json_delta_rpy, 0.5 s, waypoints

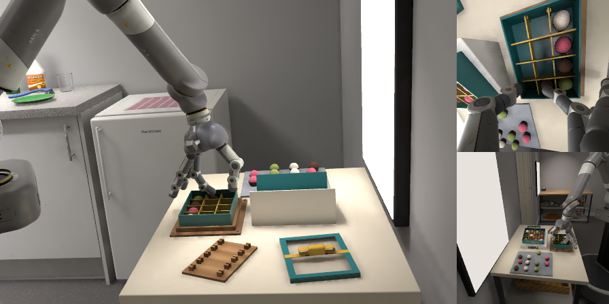R 603 45 66, 17 -15 -97, -71 67 -23, 38, tips 0 -32 176, 30 125 157, 0 29 178, -30 124 157. Base. Camera 167 -1112 515, 36 89 -28, 91 -40 -9

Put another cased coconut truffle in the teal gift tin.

{"arm": {"position": {"x": 12.1, "y": 4.4, "z": 16.1}, "rotation": {"roll": 0.0, "pitch": 0.5, "yaw": -0.9}, "grip": 0.26, "thumb": {"thumb_x": 0.0, "thumb_y": -0.1, "thumb_z": -0.1}, "index": {"index_x": 0.0, "index_y": 0.7, "index_z": -0.3}, "middle": {"middle_x": 0.0, "middle_y": 1.2, "middle_z": 0.1}, "ring": {"ring_x": 0.0, "ring_y": -0.7, "ring_z": 0.8}}, "base": {"forward": 0.1, "left": 0.0, "turn_left": 0.0}}
